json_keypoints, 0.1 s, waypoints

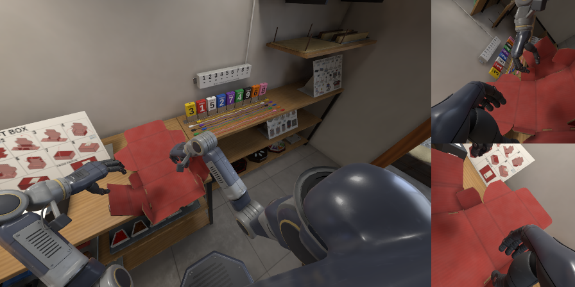R 523 -81 935, 11 2 -99, 83 55 10, 37, tips 15 23 124, 21 74 125, 4 75 125, -12 74 122, -28 76 109. L 504 159 1010, 29 -22 -93, -48 81 -34, 65, tips 15 -4 125, 21 -82 126, 4 -85 126, -13 -84 121, -28 -87 109. Base. Head -28 46. Camera 103 -37 1474, 61 -32 -72, -47 -88 0
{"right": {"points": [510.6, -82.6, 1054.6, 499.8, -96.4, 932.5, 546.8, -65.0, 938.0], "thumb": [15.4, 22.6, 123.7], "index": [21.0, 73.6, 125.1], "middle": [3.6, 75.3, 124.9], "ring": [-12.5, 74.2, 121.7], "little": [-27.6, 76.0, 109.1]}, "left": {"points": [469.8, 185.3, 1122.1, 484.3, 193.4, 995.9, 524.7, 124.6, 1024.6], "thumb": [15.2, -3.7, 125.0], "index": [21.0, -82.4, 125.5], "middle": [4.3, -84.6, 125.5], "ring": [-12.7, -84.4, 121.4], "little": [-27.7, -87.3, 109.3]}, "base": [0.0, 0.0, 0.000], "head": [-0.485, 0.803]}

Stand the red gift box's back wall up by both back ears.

{"right": {"points": [545.1, -112.3, 1074.9, 543.5, -123.4, 953.9, 564.5, -92.9, 956.6], "thumb": [15.8, 31.8, 121.8], "index": [21.0, 66.4, 123.7], "middle": [3.6, 70.8, 124.0], "ring": [-12.5, 72.6, 121.7], "little": [-27.6, 74.5, 109.0]}, "left": {"points": [513.9, 183.7, 1122.0, 534.0, 184.2, 999.5, 564.4, 131.9, 1021.0], "thumb": [15.2, -15.8, 124.7], "index": [21.0, -73.7, 125.5], "middle": [4.3, -73.2, 125.5], "ring": [-12.7, -76.4, 121.5], "little": [-27.6, -74.6, 109.6]}, "base": [0.2, -0.6, -0.001]}
